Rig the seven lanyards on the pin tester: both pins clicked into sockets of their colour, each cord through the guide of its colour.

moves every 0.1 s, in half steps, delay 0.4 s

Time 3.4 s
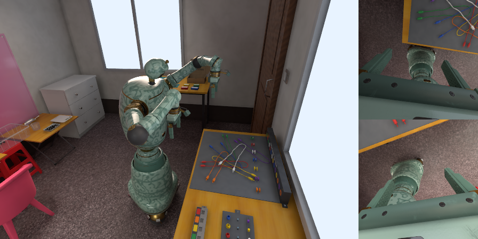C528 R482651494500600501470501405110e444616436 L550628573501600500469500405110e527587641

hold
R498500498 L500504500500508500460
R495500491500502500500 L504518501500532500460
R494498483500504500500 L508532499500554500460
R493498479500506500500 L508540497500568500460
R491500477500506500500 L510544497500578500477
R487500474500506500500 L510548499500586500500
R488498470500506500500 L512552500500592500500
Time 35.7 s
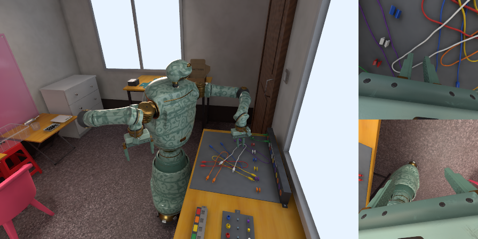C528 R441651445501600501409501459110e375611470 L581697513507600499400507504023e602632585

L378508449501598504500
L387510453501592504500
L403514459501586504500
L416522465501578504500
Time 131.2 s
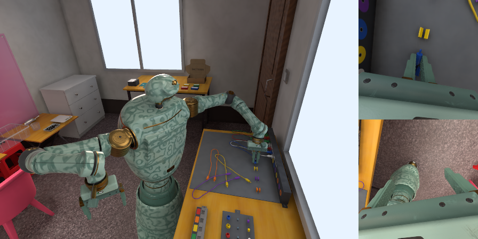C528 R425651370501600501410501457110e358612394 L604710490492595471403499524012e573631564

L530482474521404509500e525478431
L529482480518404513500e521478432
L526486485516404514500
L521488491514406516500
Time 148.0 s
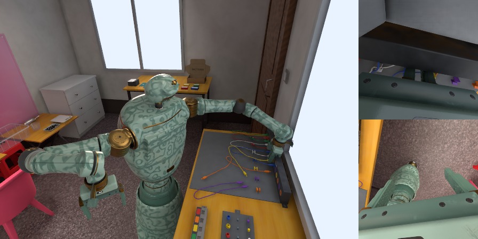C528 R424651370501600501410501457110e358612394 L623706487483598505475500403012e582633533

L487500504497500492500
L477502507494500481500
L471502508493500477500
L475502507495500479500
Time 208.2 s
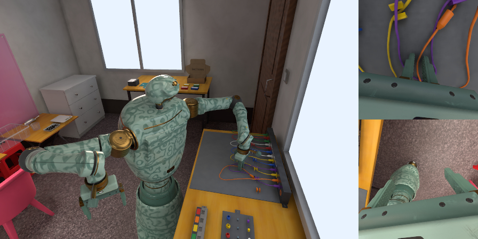C528 R425651370501600501410501457110e358611394 L579713481500600500435500424018e579633549

hold
hold
hold
L496470503500504500500
L489440505500508500500
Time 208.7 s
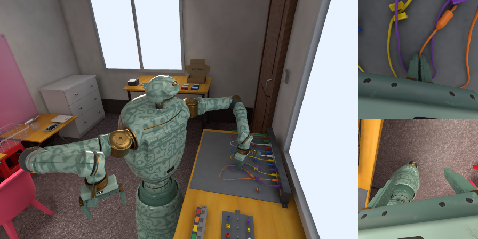C528 R424651370501600501410501457110e358611394 L579713481500600500435500424003e579633549

L484418498500514500500
L484412486502524500500
L480420465502542500500
L475440442502560502500
L471476417500576502500
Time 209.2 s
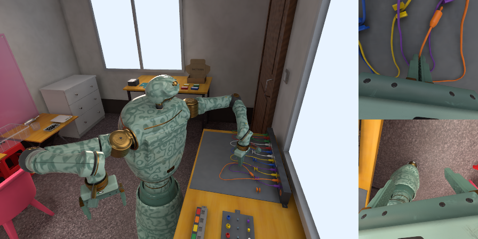C528 R425651370501600501410501457110e358611394 L578705481500600499432500427003e579631551

L468512409500580500500
L473536434498562500500
L482548465498540500500
L492560497498520500500
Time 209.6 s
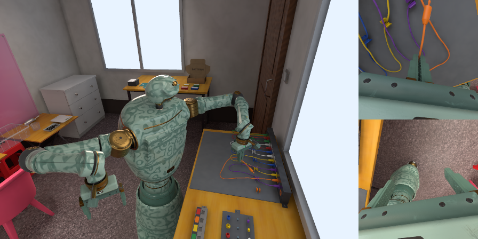C528 R424651370501600501410501457110e358611394 L573690472500600500410500456003e580625546

L498570514498510500500
L500566518
L500554518500502500500
L500532512500502500500
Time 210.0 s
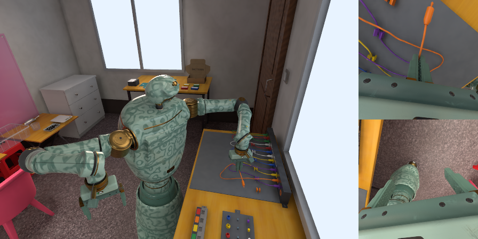C528 R424651370501600501410501457110e358611394 L568698460500600500400500495003e583629530

L499510504
hold
hold
hold
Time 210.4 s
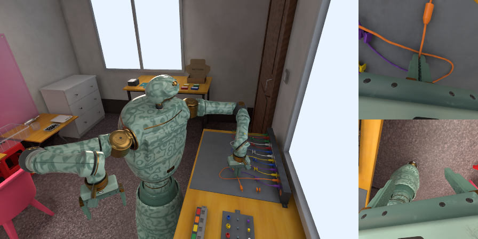C528 R425651370501600501410501457110e358611394 L568711463500600500400500499003e583637532

hold
hold
hold
hold
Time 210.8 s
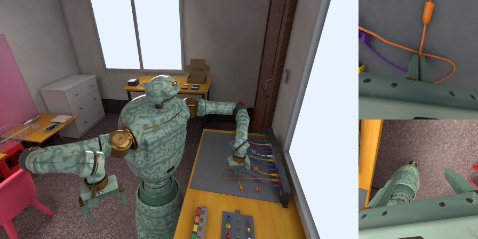C528 R424651370501600501410501457110e358611394 L568712463500600500400500499003e582637532

hold
hold
hold
hold
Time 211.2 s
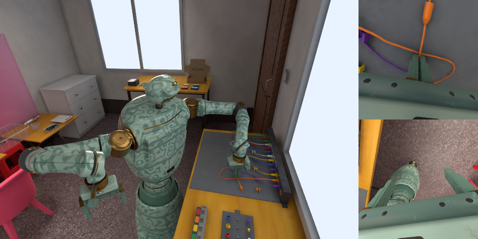C528 R424651370501600501410501457110e358611394 L568712463500600500400500499003e582637532

hold
L500498500500500500520
hold
hold
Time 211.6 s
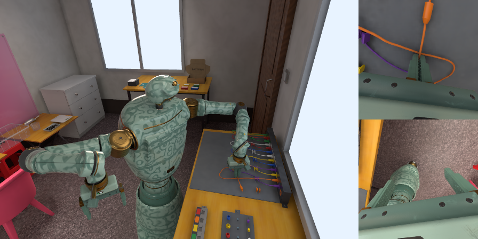C528 R424651370501600501410501457110e358611394 L568712463500600500400500499003e582637532

hold
L500498502
L500488502e500488498
L499472496500500500503
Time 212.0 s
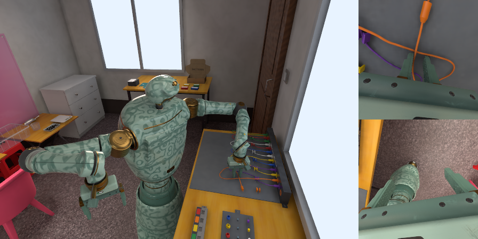C528 R424651370501600501410501457110e358611394 L568712463500600500400500499023e582637532

L499454478
L501448460500498500500
L504466440500496500500
L506492428500494500500
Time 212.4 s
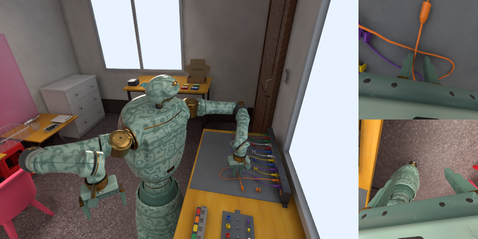C528 R425651370501600501410501457110e358611394 L568710463500600500400500499024e583636532

L506504428500494500500
L504506440500494500500
L501504466
L499500490
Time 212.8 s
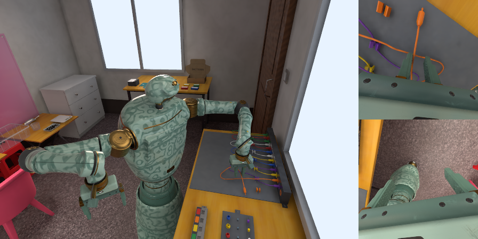C528 R424651370501600501410501457110e358611394 L569702453500600500400500497026e583632525

hold
hold
hold
hold
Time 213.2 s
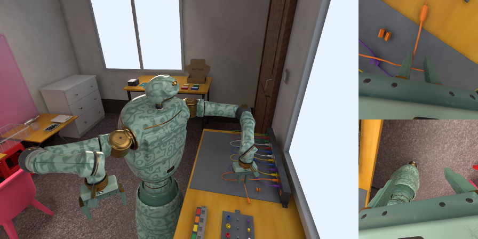C528 R425651370501600501410501457110e358611394 L569703442500600501400500494026e582633513

L500500502
L500502502
hold
hold
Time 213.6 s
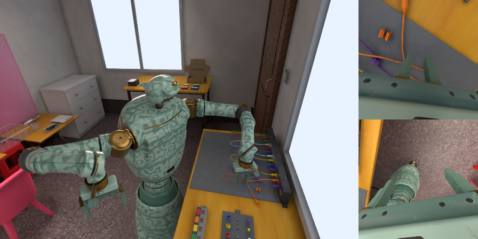C528 R424651370501600501410501457110e358611394 L569703443500600500400500494026e582633513

hold
hold
hold
hold
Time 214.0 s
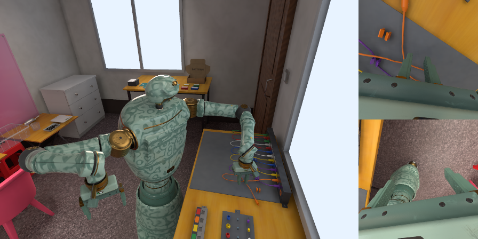C528 R424651370501600501410501457110e358611394 L569703443500600500400500494026e582633513

hold
hold
L501462490
L501428480
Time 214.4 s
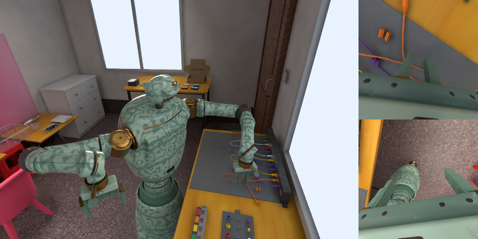C528 R424651370501600501410501457110e358611394 L569703443500600500400500494026e582633513

L501416476
L499426480
L500454488
L501484496
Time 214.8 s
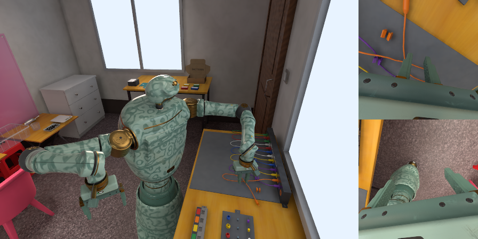C528 R425651370501600501410501457110e358611394 L570698441500600500400500494026e582631513

hold
hold
L478522527500476500500
L459544553500452498500
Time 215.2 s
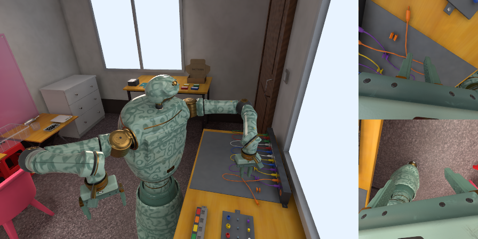C528 R424651370501600501410501457110e358611394 L570686438500600500400500494026e582623510

L448556570500438498500
L444558575500432500500
L447554568500438502500
L457544553500450500500
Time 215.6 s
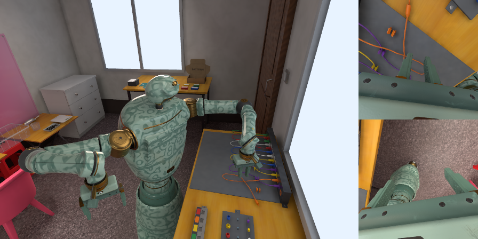C528 R424651370501600501410501457110e358611394 L567689441500600500402500481026e582623511

L474524531500472500500
L492506511500490500500
L500500502
hold
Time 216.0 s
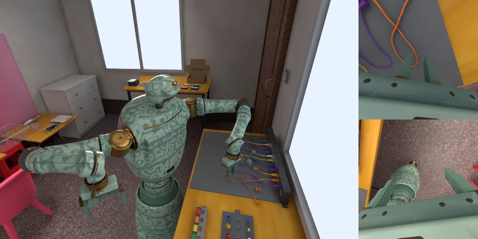C528 R424651370501600501410501457110e358611394 L556701456500600500420500440026e583626520

L503498494500502500496
L525494467500514500500
L549490436500528500500
L569490410500544500500
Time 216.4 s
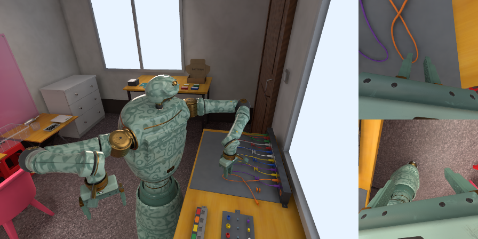C528 R424651370501600501410501457110e358611394 L554703458501600500425500433026e583628522

L580494398500558500500
L581496396500558500500
L574500403498550500500
L564510416498536500500
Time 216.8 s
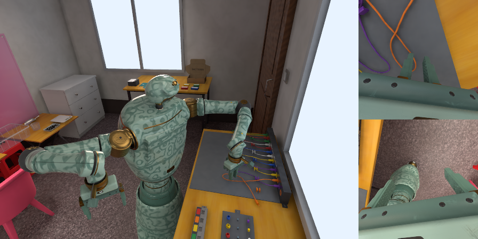C528 R424651370501600501410501457110e358611394 L561702449501600500417500445022e583628517

L551518434498520498500
L531514462498510498500
hold
hold
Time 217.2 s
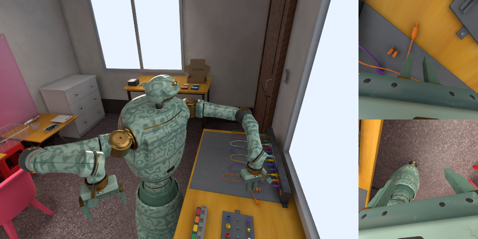C528 R425651370501600501410501457110e358611394 L577701427499600500402499481022e580632501

hold
L500526502498498498500
L497550504
L497548504
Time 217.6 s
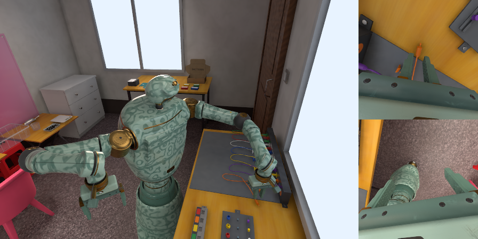C528 R425651370501600501410501457110e358611394 L582704421500600500401500488022e576636492

L500532502
hold
hold
L500498500
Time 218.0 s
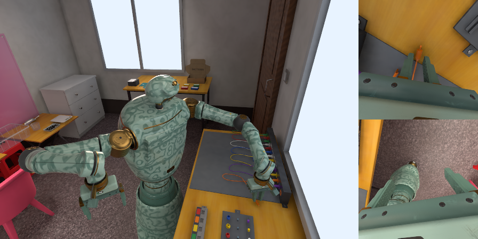C528 R424651370501600501410501457110e358611394 L582709421500600500401500487022e575639492

L500500500500500500478
hold
hold
hold
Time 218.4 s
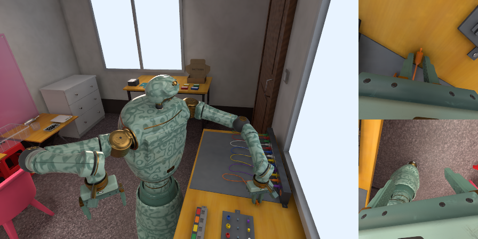C528 R424651370501600501410501457110e358611394 L582713421501600499401500487022e575641492

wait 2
L505470507496504499500
L510444515490510501500
L518454529477522505500
L521480537465536507500
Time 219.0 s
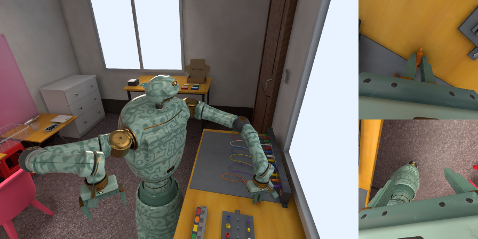C528 R424651370501600501410501457110e358611394 L582714421500600499401500487012e575641492

L525496542457544504500e525522618
L523498539456542500500
L515496524472526500500
L505496509490510501500
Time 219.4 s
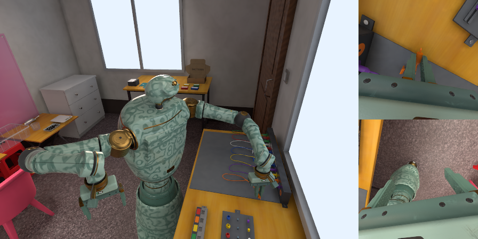C528 R424651370501600501410501457110e358611394 L585705425498599487400498499012e579638501

hold
hold
L498516498
L499532494
